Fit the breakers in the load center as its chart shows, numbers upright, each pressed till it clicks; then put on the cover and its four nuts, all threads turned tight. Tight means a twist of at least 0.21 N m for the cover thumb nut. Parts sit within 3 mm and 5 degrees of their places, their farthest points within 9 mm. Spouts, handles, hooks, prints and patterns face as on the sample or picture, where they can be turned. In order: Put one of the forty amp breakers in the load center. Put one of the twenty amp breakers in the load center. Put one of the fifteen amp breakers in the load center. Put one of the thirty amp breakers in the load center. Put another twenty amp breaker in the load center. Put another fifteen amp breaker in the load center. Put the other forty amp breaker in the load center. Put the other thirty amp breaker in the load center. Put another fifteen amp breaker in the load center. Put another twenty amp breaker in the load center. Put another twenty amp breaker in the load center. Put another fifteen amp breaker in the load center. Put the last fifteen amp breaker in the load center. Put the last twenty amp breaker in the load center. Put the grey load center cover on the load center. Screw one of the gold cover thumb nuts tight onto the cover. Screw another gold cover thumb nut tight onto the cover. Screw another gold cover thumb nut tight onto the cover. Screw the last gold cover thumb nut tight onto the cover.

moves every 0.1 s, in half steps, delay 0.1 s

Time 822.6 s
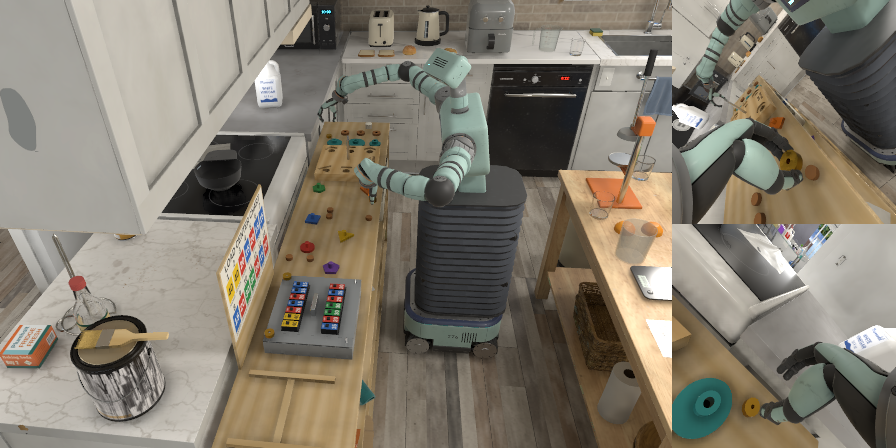C536 R474764837500600500401500513041t512512605i520566605m506567605e570707837 L519763655500600500489500401021t513477604i520443605m505445605e567711584

R504508514
R504522521
R502544515
R503562508500500500500
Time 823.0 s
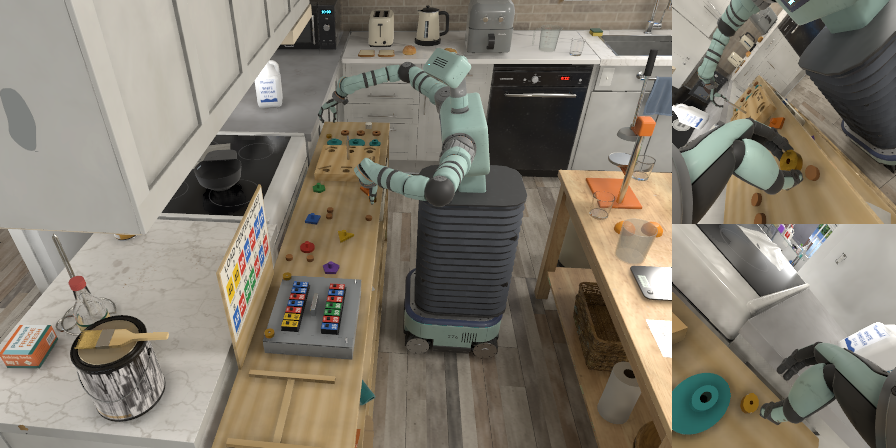C536 R474767840500600500401500513041t512512605i520566605m506567605e570709837 L519763655500600500489500401021t513477604i520443605m505445605e567711584

R502558503
R503542501
R502520499
hold
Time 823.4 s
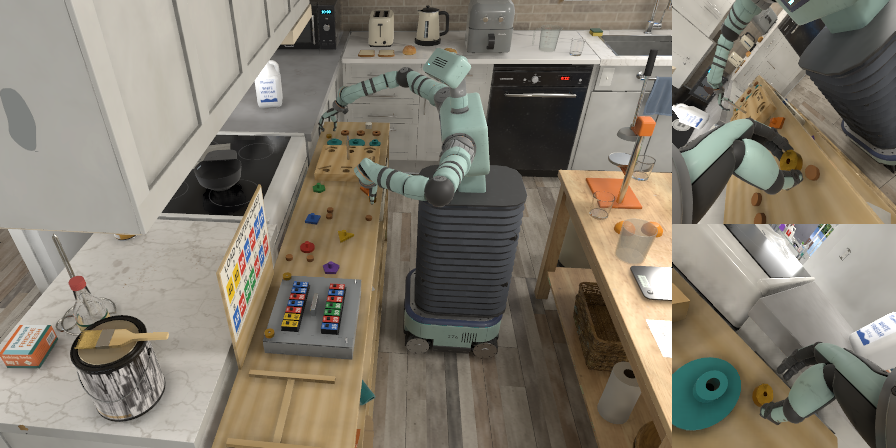C536 R474778841500600500401500513041t512512605i520566605m506567605e568714837 L518763655500600500489500401021t513477604i520443605m505445605e567711584

hold
hold
hold
R503514501t501506499i500495500m500495500 L509498522500510500500
R503530501 L516498549500522500500
